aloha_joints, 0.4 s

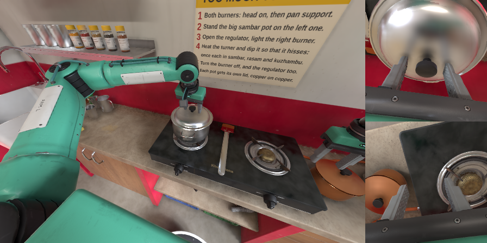R joints 116 65 -106 115 103 -92 50, 499 -338 1013, -1 0 -100, 1 100 0, 58. L joints 106 41 -90 112 87 -87 66, 584 144 1055, 34 -3 -94, 9 100 0, 58. Torso joints 567. Base. Head 20 40. Camera 135 28 1367, 72 26 -65, 34 -94 0
[1.852, 0.708, -1.573, 1.947, 1.514, -1.515, 1.156, 0.53, 2.031, 1.132, -1.858, 2.013, 1.804, -1.614, 0.866, 0.53, 0.567, 0.000, 0.000, 0.000, 0.348, 0.698]

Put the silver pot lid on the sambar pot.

[1.873, 0.711, -1.555, 1.951, 1.541, -1.538, 1.156, 0.53, 2.032, 1.133, -1.858, 2.014, 1.804, -1.614, 0.866, 0.53, 0.567, 0.000, 0.000, 0.000, 0.348, 0.698]
